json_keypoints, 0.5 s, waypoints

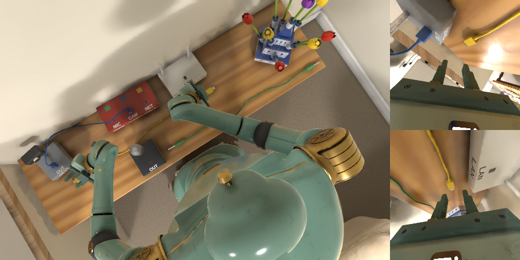R 393 -139 68, 16 -55 -82, 99 8 14, 36. L 369 440 83, -4 84 -54, -86 -31 -42, 36. Base. Camera 205 26 1227, 7 -5 -100, -54 -84 0
{"right": {"points": [372.9, -73.5, 166.7, 365.1, -141.3, 64.2, 420.1, -137.0, 72.3]}, "left": {"points": [374.3, 339.0, 147.3, 345.5, 431.4, 71.1, 393.3, 448.6, 94.3]}, "base": [0.0, 0.0, 0.000]}

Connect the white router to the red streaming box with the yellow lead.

{"right": {"points": [375.0, -67.7, 140.5, 359.4, -164.4, 65.9, 414.7, -157.0, 65.4]}, "left": {"points": [372.5, 341.6, 133.9, 343.3, 440.4, 66.3, 399.1, 441.6, 67.0]}, "base": [0.2, 0.0, 0.000]}
